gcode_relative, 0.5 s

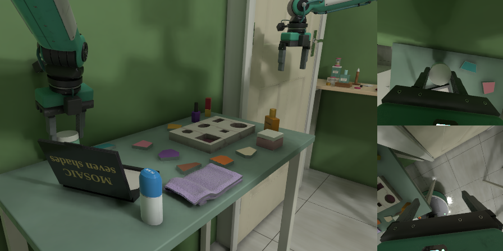R 580 -251 196, 0 0 -100, 0 -100 0, 110. L 564 551 74, 24 6 -97, 26 -97 0, 53. Camera -117 626 304, 81 -50 -31, -52 -85 1

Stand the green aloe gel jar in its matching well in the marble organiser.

T1 G91 G1 X0.4 Y-0.4 Z-0.4
T2 G91 G1 X-7.8 Y-117.4 Z6.7 A0.1 B0.1 C0.6 S47.1
